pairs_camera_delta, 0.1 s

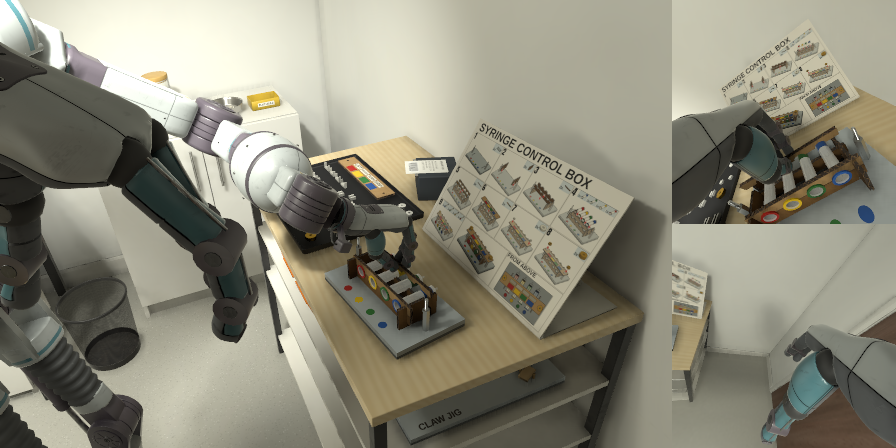R -131 40 313, 7 84 55, 99 2 -16, 119, tips 21 -14 152, 30 130 154, 6 130 155. L 125 74 1029, 30 72 63, -83 52 -20, 2, tips 21 -45 153, 33 -68 154, 9 -67 154. Base. Camera 729, -7 -84 -54

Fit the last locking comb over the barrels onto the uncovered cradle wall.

R: position x=+0 y=+0 z=+0 | L: position x=+0 y=+4 z=+3 rotation rx=+0.0 ry=+0.0 rz=-0.1 grip=-1 thumb thumb_x=+1 thumb_y=-8 thumb_z=-2 index index_x=+0 index_y=+3 index_z=-2 middle middle_x=+0 middle_y=+4 middle_z=-2
